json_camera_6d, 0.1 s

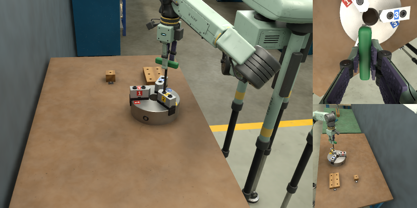R 37 -150 1095, -5 83 56, 47 -47 74, 17. Base. Camera 1544, 5 -83 -55
{"arm": {"position": [0.037, -0.150, 1.095], "rotation": [-0.880, -0.301, 0.369, 0.473, -0.470, 0.745], "gripper": 0.017}, "base": [0.000, 0.000, 0.000]}

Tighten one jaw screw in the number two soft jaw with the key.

{"arm": {"position": [0.037, -0.150, 1.095], "rotation": [-0.510, -0.499, 0.700, 0.859, -0.249, 0.448], "gripper": 0.000}, "base": [0.000, 0.000, 0.000]}
